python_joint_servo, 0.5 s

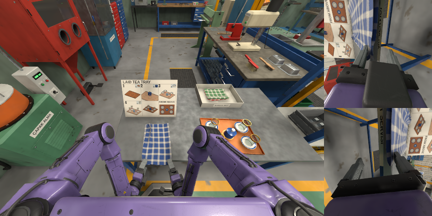R joints 69 -10 19 111 -46 127 21, 284 -51 770, 83 24 -50, 48 13 87, 88. L joints 70 4 18 118 -147 -129 107, 291 111 784, 84 -21 -49, -48 12 -87, 57. Torso joints 831. Base. Head 0 50. Camera 127 0 1543, 64 0 -77, 0 -100 0
right.servo_j([1.202, -0.179, 0.323, 1.945, -0.796, 2.210, 0.360])
right.gripper.move(0.088)
left.servo_j([1.222, 0.078, 0.310, 2.061, -2.566, -2.245, 1.875])
left.gripper.move(0.057)
torso.move(0.831)
base.move(0.000, 0.000, 0.000)
head.move(0.002, 0.872)

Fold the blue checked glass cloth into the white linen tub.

right.servo_j([1.333, -0.155, 0.390, 2.077, -0.755, 2.203, 0.331])
left.servo_j([1.301, 0.094, 0.332, 2.149, -2.545, -2.244, 1.854])
left.gripper.move(0.056)
